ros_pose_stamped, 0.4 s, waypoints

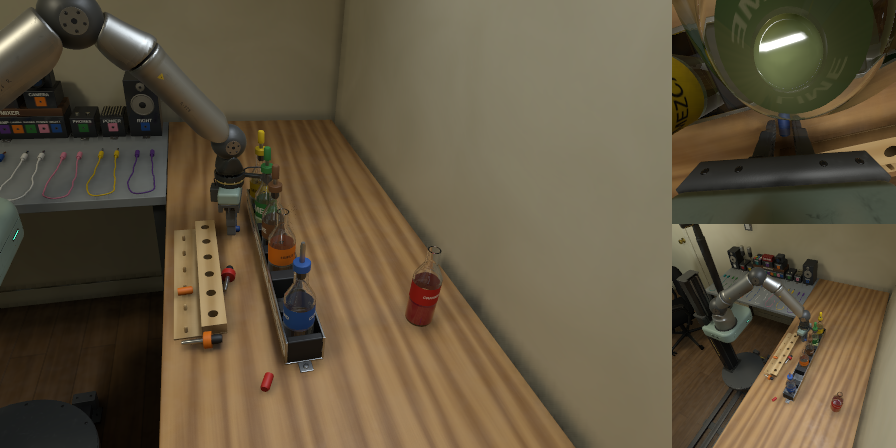R 586 151 14, 0 0 -100, -18 -98 0, 23. Base. Camera 516 -839 655, 27 80 -53, 96 -27 9
pose: {position: {x: 0.5856, y: 0.1511, z: 0.0140}, orientation: {x: -0.996, y: 0.088, z: 0.000, w: 0.001}}
gripper: {position: 0.0231}
base: {forward: 0.0000, left: 0.0000, turn_left: 0.000}

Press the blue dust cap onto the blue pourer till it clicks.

pose: {position: {x: 0.5856, y: 0.1511, z: 0.0189}, orientation: {x: -0.996, y: 0.088, z: 0.000, w: 0.001}}
gripper: {position: 0.0000}
base: {forward: 0.0000, left: 0.0002, turn_left: 0.000}
